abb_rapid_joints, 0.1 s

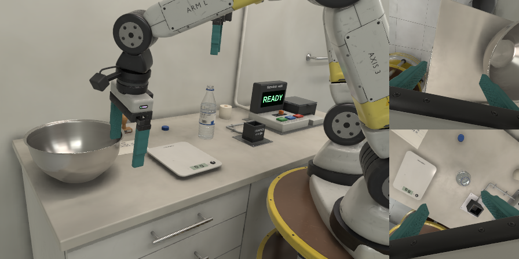R joints 18 8 -2 77 -8 91 -20, 499 -368 352, 0 0 -100, 0 -100 0, 110. L joints -9 25 -9 91 3 56 44, 649 132 161, 14 -14 -98, 69 -69 20, 110. Camera 424 752 444, 11 -94 -34, -99 -14 7
T_ROB_R: MoveAbsJ [17.5,8.5,-1.8,77.0,-8.3,91.4,-19.7], vmax, fine, tool0;
T_ROB_R: g_MoveTo 110.0;
T_ROB_L: MoveAbsJ [-9.0,25.2,-9.0,90.8,3.1,56.3,43.9], vmax, fine, tool0;
T_ROB_L: g_MoveTo 110.0;

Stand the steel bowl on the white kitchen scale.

T_ROB_L: MoveAbsJ [-9.1,29.3,-8.7,84.4,3.5,58.6,44.5], vmax, fine, tool0;
